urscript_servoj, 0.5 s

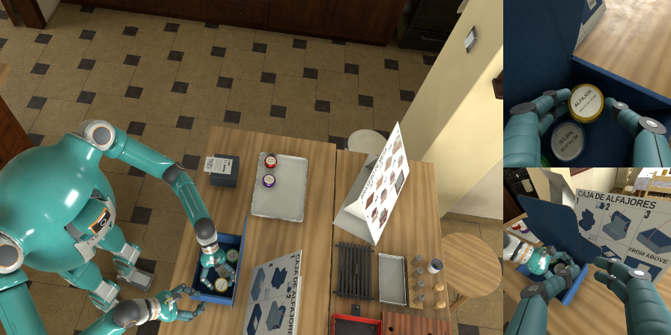R joints 53 47 -26 109 61 -64 99, 567 -92 1047, 58 58 -57, 71 -71 0, 20, tips 0 -19 145, 12 18 146, -12 18 146. L joints 48 24 -31 87 43 -68 83, 580 37 845, 44 -43 -79, -75 -66 -6, 49, tips 0 33 146, 12 -31 146, -12 -34 147. Torso joints 484. Base. Camera 792 -366 2356, -17 51 -84, 92 39 5
servoj([0.9215, 0.8123, -0.4490, 1.9009, 1.0668, -1.1179, 1.7206]) # right
rq_move(215) # right
set_thumb([0.000, -0.019, 0.145]) # right
set_index([0.012, 0.018, 0.146]) # right
set_middle([-0.012, 0.018, 0.146]) # right
servoj([0.8316, 0.4188, -0.5480, 1.5136, 0.7529, -1.1888, 1.4432]) # left
rq_move(156) # left
set_thumb([0.000, 0.033, 0.146]) # left
set_index([0.012, -0.031, 0.146]) # left
set_middle([-0.012, -0.034, 0.147]) # left
set_torso([0.484])
set_base([0.000, 0.000, 0.0000])

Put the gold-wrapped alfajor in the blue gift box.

set_thumb([0.000, -0.019, 0.146]) # right
servoj([0.7966, 0.3931, -0.5649, 1.4436, 0.7322, -1.1075, 1.3995]) # left
rq_move(186) # left
set_thumb([0.000, 0.031, 0.146]) # left
set_index([0.012, -0.030, 0.146]) # left
set_middle([-0.012, -0.032, 0.147]) # left
set_base([0.000, 0.000, 0.0001])
